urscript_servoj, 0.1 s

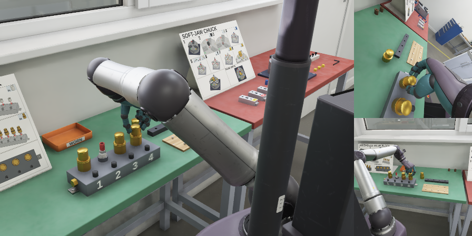R joints -64 45 -64 79 3 78 89, 544 118 101, -1 1 -100, 14 -99 -1, 31, tips 14 23 124, 24 68 125, 6 68 125, -10 43 56, -22 42 51. Torso joints 468. Base. Camera -397 541 644, 77 -47 -44, -51 -86 2
servoj([-1.1184, 0.7889, -1.1212, 1.3840, 0.0586, 1.3530, 1.5619])
rq_move(174)
set_thumb([0.014, 0.023, 0.124])
set_index([0.024, 0.068, 0.125])
set_middle([0.006, 0.068, 0.125])
set_ring([-0.010, 0.043, 0.056])
set_little([-0.022, 0.042, 0.051])
set_torso([0.468])
set_base([0.000, 0.000, 0.0000])

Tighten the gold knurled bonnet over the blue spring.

servoj([-1.2240, 0.5690, -1.0796, 1.6445, -0.1029, 0.9046, 1.1858])
rq_move(171)
set_thumb([0.015, 0.023, 0.124])
set_index([0.024, 0.069, 0.125])
set_middle([0.006, 0.070, 0.125])
set_ring([-0.010, 0.041, 0.060])
set_little([-0.021, 0.040, 0.055])
set_base([0.000, 0.000, -0.0001])
